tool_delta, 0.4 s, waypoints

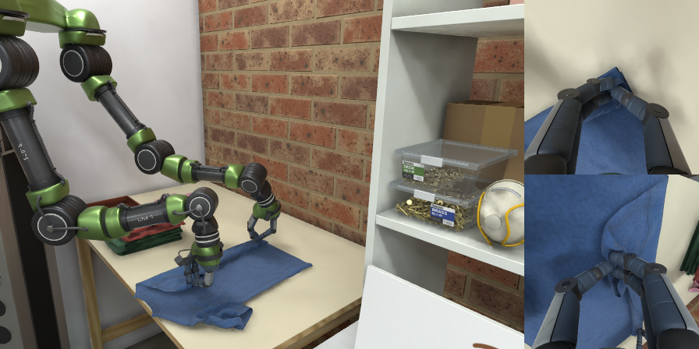R -181 552 929, -34 87 36, -60 -50 63, 0, tips 0 -7 143, 12 6 145, -12 5 145. L -15 555 1209, -24 93 26, 97 22 13, 0, tips 0 7 143, 12 -5 145, -12 -6 145. Base. Camera 587, 0 27 96, 100 0 0

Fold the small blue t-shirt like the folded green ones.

R500496498510500500524t500486503i500514502m500514502 L496502497497496500523t500513502i500486501m500487502 B500500500
